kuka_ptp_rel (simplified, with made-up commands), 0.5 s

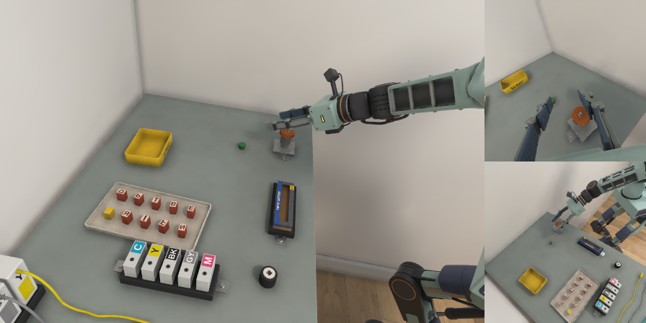R joints -69 50 -71 125 141 37 75, 638 97 900, 83 6 -55, 7 -100 0, 62. Torso joints 244. Base. Camera 254 765 1364, 46 -63 -63, -75 -65 10

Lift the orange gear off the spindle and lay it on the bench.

PTP_REL {A1 3.04, A2 1.68, A3 0.56, A4 4.68, A5 1.87, A6 8.69, A7 -5.15}
